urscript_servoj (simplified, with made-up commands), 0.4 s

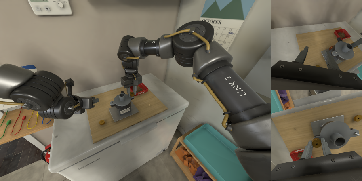R joints 113 1 -119 68 -72 32 138, 610 -83 142, 0 0 -100, -31 95 0, 29. L joints 124 22 -126 134 -54 -43 1, 555 143 179, 77 -19 -61, -24 -97 0, 56. Torso joints 691. Base. Camera 135 -16 548, 77 -15 -62, -19 -98 0
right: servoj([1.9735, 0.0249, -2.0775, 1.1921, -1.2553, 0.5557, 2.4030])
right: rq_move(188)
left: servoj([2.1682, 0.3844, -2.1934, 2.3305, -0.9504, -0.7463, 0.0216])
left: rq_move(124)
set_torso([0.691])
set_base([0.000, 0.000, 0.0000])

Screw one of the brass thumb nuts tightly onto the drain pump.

right: servoj([1.9390, 0.0340, -2.0019, 1.1636, -1.3322, 0.5013, 2.8144])
right: rq_move(253)
left: servoj([2.1674, 0.3851, -2.1933, 2.3300, -0.9498, -0.7467, 0.0203])
set_base([0.000, 0.000, -0.0001])
